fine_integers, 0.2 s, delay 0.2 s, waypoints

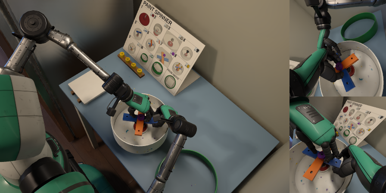R 490 -90 117, -33 33 -88, 70 71 1, 14, tips 16 26 124, 15 65 125, 7 45 63, -10 43 56, -22 42 50. L 445 -48 141, 1 2 -100, -62 78 1, 38, tips 15 -20 124, 24 -73 125, 6 -73 125, -10 -40 66, -21 -39 59. Base. Camera 131 -439 1096, 35 40 -85, 77 -64 1
48996,-9004,11663,-10172,-24809,-2603,1369,1552,2624,12405,1493,6532,12510,679,4453,6304,-999,4330,5583,-2212,4153,5049,44463,-4769,14082,-10313,29539,281,3811,1497,-1999,12423,2361,-7277,12498,649,-7343,12542,-971,-4007,6590,-2095,-3942,5907,0,0,0

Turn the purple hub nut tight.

48967,-8905,11490,-10136,-24813,-2571,58,1583,4591,11831,1813,4577,11885,678,4459,6302,-1021,4269,5566,-2181,4154,5040,44619,-4742,14079,-20517,23585,111,3912,1484,-2012,12422,2360,-7281,12495,646,-7284,12538,-977,-3999,6602,-2141,-3943,5844,-21,2,-1
